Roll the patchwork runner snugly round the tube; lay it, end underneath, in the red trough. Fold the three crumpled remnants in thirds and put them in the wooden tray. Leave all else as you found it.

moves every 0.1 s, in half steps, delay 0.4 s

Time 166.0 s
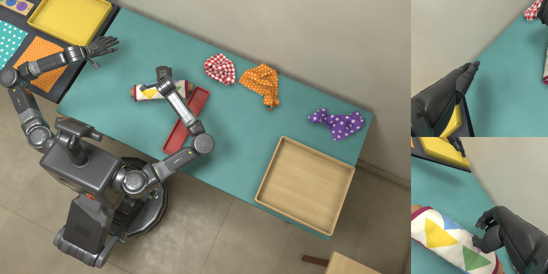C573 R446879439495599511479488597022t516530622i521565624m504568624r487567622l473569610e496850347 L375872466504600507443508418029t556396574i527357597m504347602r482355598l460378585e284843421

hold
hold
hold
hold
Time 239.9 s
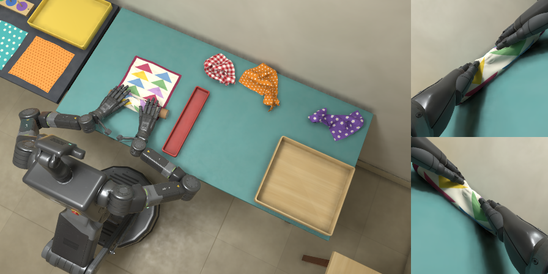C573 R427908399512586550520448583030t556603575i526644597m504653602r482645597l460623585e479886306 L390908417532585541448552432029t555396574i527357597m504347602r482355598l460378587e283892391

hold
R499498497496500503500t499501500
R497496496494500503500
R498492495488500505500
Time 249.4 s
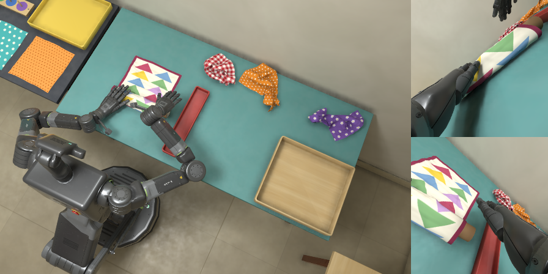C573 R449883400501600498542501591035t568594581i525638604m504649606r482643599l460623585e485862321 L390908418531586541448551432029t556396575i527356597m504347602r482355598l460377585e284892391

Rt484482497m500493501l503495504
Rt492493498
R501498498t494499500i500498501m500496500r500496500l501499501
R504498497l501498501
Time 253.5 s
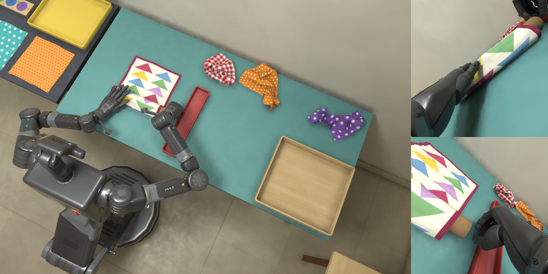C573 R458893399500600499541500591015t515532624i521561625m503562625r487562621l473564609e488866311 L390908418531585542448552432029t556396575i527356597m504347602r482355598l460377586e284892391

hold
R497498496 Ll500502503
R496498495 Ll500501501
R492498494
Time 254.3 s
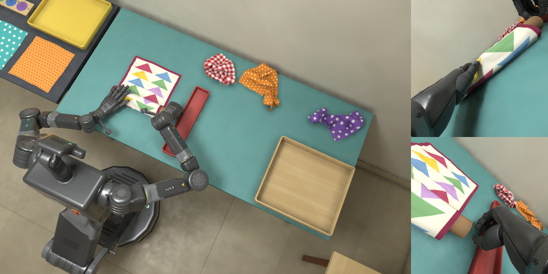C573 R458893399500600500541500591015t515532624i521561625m503562625r487562621l473564609e488866311 L390909418531586541448551432029t556396575i527356597m504347602r482355598l460378585e284892391

R488498496
R490498502
R490498502
R489498503
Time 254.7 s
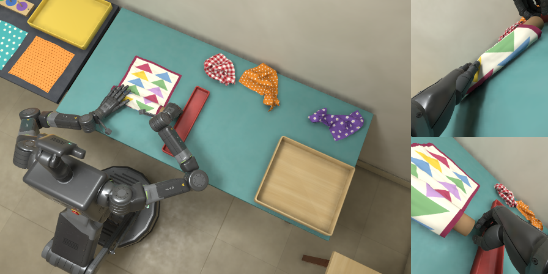C573 R456894397500600500541500591015t515532624i521561625m503562625r487562621l473564609e488866311 L390908418531586541448551432029t556396575i527356597m504347602r482355598l460377585e284892391

R490496502
R491496504
R492498502
R492498502
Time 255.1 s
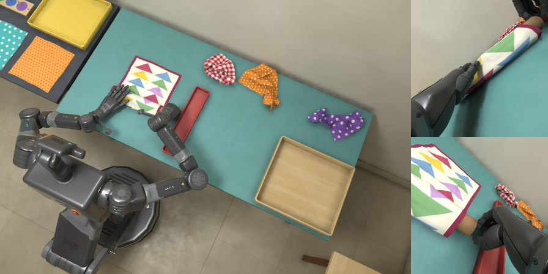C573 R454894397500600499541500591015t515532624i521561625m503562625r487562621l473564609e487866312 L390908418531586541448551432029t556396575i527356597m504347602r482355598l460377585e284892391

R490498502
R489498503
R489498503
R492498502
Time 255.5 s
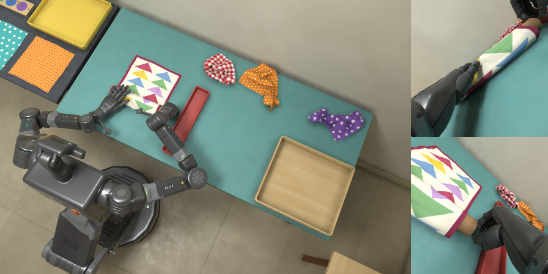C573 R453894398500600499541500591015t515532624i521561625m503562625r487562621l473564609e487867313 L390908418531586541448551432029t556396575i527356597m504347602r482355598l460377585e284892391

R493498501
hold
R496498500
hold
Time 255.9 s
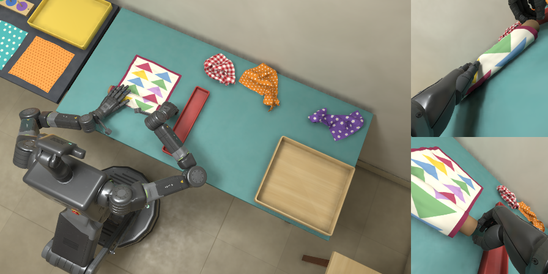C573 R451894399500600499541500591015t515532624i521561625m503562625r487562621l473564609e486867315 L390908418531586541448551432029t556396575i527356597m504347602r482355598l460377585e284892391

hold
hold
R501494498r500501500l500501500 L498492499
R501490498t500498500i500502501m501502500r500502500l500502500 L498488499
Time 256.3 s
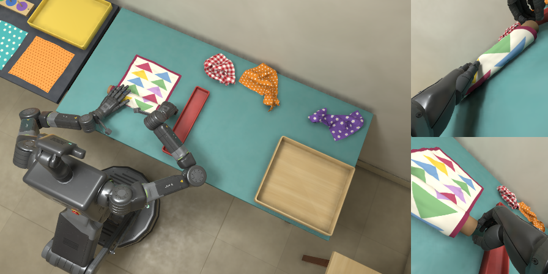C573 R450894399500600499541500591015t515532624i521561625m503562625r487562621l473564609e486867316 L390908418531586541448551432029t556396575i527356597m504347602r482355598l460377585e284892391

R505484496 L498482499
R505482496t500498500i500503500m500503500r500502500l500502500 L500478500
R504482497t500498500r500502500l500502500 L499472502496498503500
R500482500499500502500t500498500r500502500l500502500 L499470506493496505500
R496482503496500503500t500496500i500503500m500503500r500504500l500503500 L496466512486494509500
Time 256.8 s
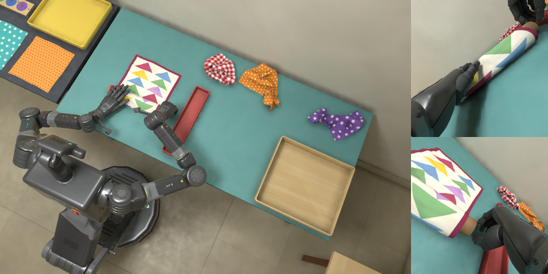C573 R450893399500600499541500591017t515531624i521563626m504563625r487563621l472565609e486867316 L389907418531586541448551432029t556396575i527356597m504347602r482355598l460377586e284892391

R493482505496500503500t500498500i500502500m500502500r500502500 L497464514480492512500
R489482508495500502500t500496500i500504500m500504500r500504500l500504500e496486520 L496460516476492515500
R489482508495500502500t500498500i500502500m500502500r500502500l500502500 L495460518475490516500
R489482508495500502500t500495500i500505500m500505500r500505500l500505500 L495460518476490515500
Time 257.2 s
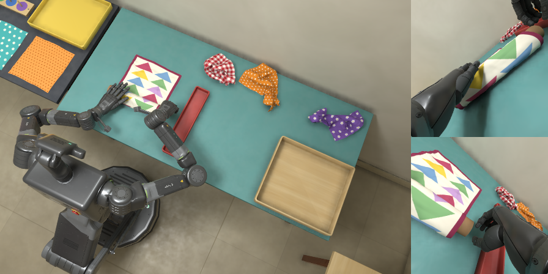C573 R451890399499600499541501591022t515528624i521565626m504565625r487566621l472568609e486866316 L389902419528588538448548429029t556396575i527356597m504347602r482355598l460377586e285890394

R489484508495500502500t500498500i500502500m500502500r500502500l500502500 L495462518476490515500
R486482509496500503500t500495500i500505500m500505500r500505500l500505500 L495460518476492515500e538462532
R488482510495500504500t500498500i500502500m500502500r500502500l500502500 L494460520476492515500
R486482509494500503500t500495500i500505500m500505500r500505500l500505500 L495460518477492513500
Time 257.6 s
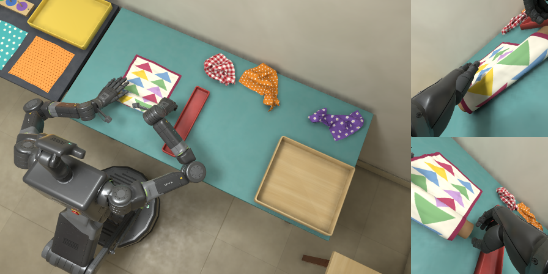C573 R449886401498600495541505591029t515525624i521569626m504569625r487570621l472571609e485863320 L388895422517595525449530419029t556396575i527356597m504347602r482355598l460377586e292885400

R489482508495500502500t500498500i500502500m500501500r500501500l500502500 L495462518477490513500
R490484506496500503500t500495500i500504500m500504500r500504500l500505500 L494466515479492514500
R491486504496500503500t500498500i500501500m500502500r500502500l500501500 L495468513482494513500e525460520
R493488505t501496500i500503500m500504500r500504500l500503500 L497474510486494509500e513458518
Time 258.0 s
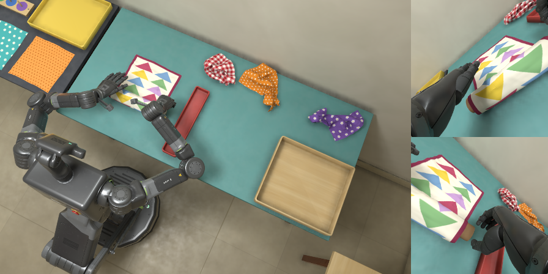C573 R447883402496600492540509591038t515521624i521573626m504573625r487574622l472576609e484862324 L387888425507599509452511413029t556396575i527356597m504347602r482355598l460377586e300878406

R494492503 L496480507490496506500e506464514
hold
R498496499498500499500t500499500
hold
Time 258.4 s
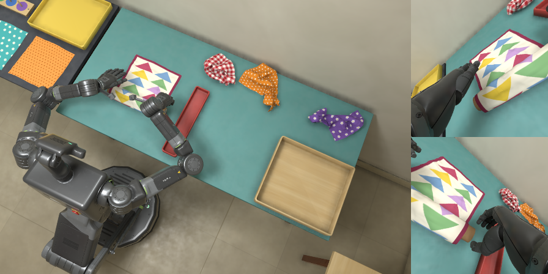C573 R445881404494599489540513591046t514517624i521577626m504577625r487578621l472580609e482860328 L386882428498600495456495410029t556396575i527356597m504347602r482355598l460377586e306871410

hold
L500498500
R499498497 Lt503502501i499502502
Lt519519511i498510510m500506506r501502502
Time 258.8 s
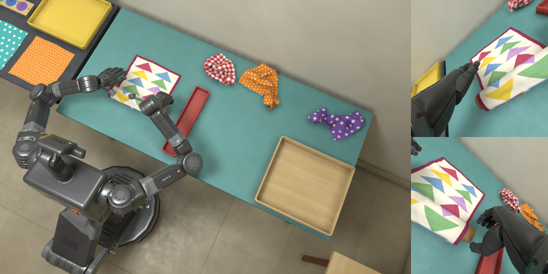C573 R445880404494599488540514591050t515514624i521579626m504580625r487580621l472582609e481860329 L385880428496600492458491410029t556396575i527356597m504347602r482355598l460377586e307867412

Lt521548530i496522520m500521517r502510510l502503503
Lt499575543i495530522m500531519r503519515l505505507
Lt455588538i497522514m500538515r504524516l509512512
Lt442568519i498517508r503520512l509512512
Lt460536504r502516507l506509507
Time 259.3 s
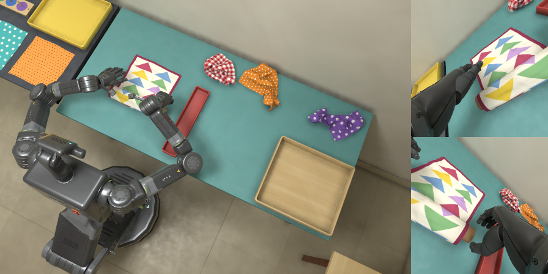C573 R445880404495599488540514591050t515514624i521579626m504580625r487580621l472582609e481860329 L386880429496600492458491410034t568406581i525363604m504351606r483357599l460378586e307867412

Lt480518497r501512505l502504503
Lt492508498l501503502
R496498500t500498500i500502500m500502500r500502500l500502500 L498498499499498502500t495503499i500498499m500503500r500505501l501503502
R492500502499500502500 L500500500496498503500l501503502e500488504
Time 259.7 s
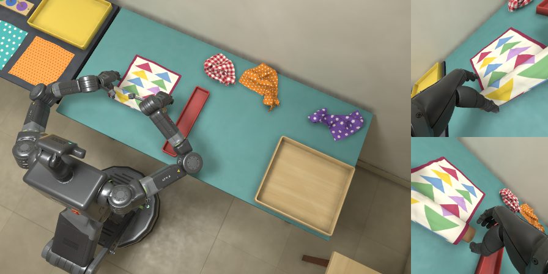C573 R445880404495599488540514591050t515514624i521579626m504580625r487580621l472582609e481860329 L386880428496600492458491410092t528501626i521395624m504392625r487383618l470391599e307867412

R486502506496500503500t500495500i500505500m500505500r500505500l501504500 L501500503495498502500t500496501i500501500m500505500r500505500l501504503e499482506
R481502510494500503500l501504500 L501502507492498502500t500493502i500499500m500501501l501504503e499480506
R475502514494500503500t500496500i500504500m500504500r500504500l500504500 L501502507491498504500t500496500i500497499m500503500r500502500l500501501
R475502514494500503500t500496500i500505500m500504500r500504500l501501500 L501502507490500506500t500496500i500499499m500505500r500505500l500503502e504482505
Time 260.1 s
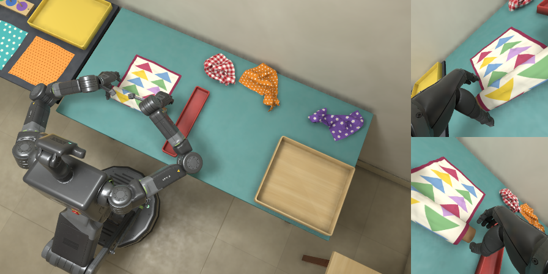C573 R444880404494599487540514591052t515513624i521580626m504581625r487581621l472583609e481860330 L386880428496600492458491410096t515511623i521399626m504395625r488394622l471395601e307867412

R476504512492500502500t500496500i500505500m500504500r500504500l500503499 L502504505488500505500t500497499i500506499l500504502e504480505
R478504511492500502500t500494500i500506500m500505500r500505500l500505498 L501504507488498505500t500496500m500505500r500505500l500503502
R481506510494500503500r500504500 L502506505491498504500t500495500i501504498m500505500r500505500l500503501e504488505
R485510508494500503500m500503500r500503500 L501510503493498505500m500505500r500505500l500504502
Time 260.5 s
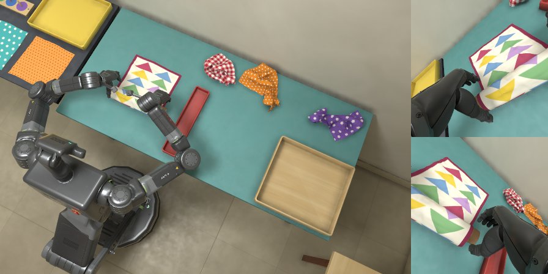C573 R440881407492598484540518590062t515509624i521585626m504585625r487586622l472588609e479860333 L386881430494599486460485410090t515505625i521401626m504398625r488398622l472399604e307863413

R491514504494500503500l500501500 L501512503494500503500t500496500m500501500l500503501
R495516502 L500516500495500502500t500492500i500504500m500502500
R498518499496500503500m501500500r500499500 L500518500495500502500t500499500i500501500m500502500r500501500
R500518500495500502500 L498518499495500502500l500501501
